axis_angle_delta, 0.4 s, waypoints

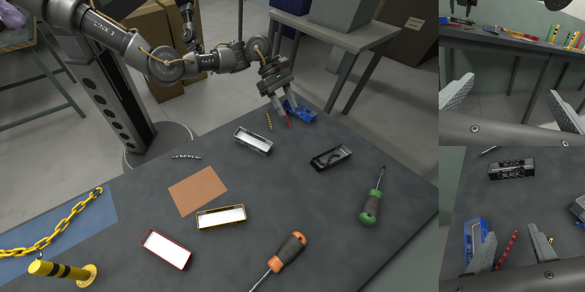R 744 -188 63, 56 -46 -69, -63 -77 0, 48. L 340 94 -16, 38 -92 -7, -92 -38 0, 110. Camera 668 -718 507, -19 59 -78, 97 23 -6

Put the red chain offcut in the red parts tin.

right position: 1.4 -1.3 -2.6; rotation: -0.63 -0.78 -0.03 5.4
